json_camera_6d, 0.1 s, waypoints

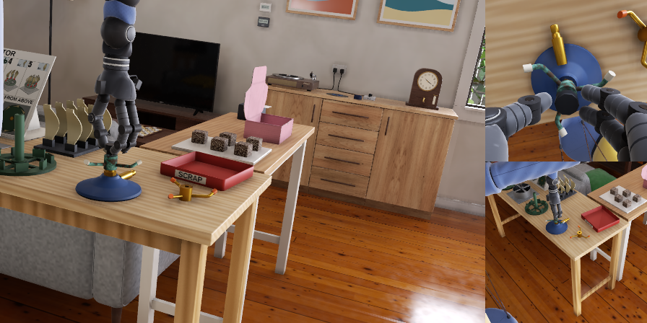R -319 -45 1186, -13 96 26, 82 25 -52, 36, tips 0 -30 176, 15 29 178, -15 29 178. Base. Camera 431, 12 -96 -26
{"arm": {"position": [-0.319, -0.045, 1.186], "rotation": [0.558, -0.146, 0.817, 0.820, 0.246, -0.517], "gripper": 0.036, "thumb": [0.000, -0.030, 0.176], "index": [0.015, 0.029, 0.178], "middle": [-0.015, 0.029, 0.178]}, "base": [0.000, 0.000, 0.000]}

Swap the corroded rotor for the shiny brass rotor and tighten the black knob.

{"arm": {"position": [-0.317, -0.045, 1.187], "rotation": [0.970, 0.062, 0.236, 0.209, 0.286, -0.935], "gripper": 0.036, "thumb": [0.000, -0.030, 0.176], "index": [0.015, 0.029, 0.178], "middle": [-0.015, 0.029, 0.178]}, "base": [0.000, 0.000, 0.000]}
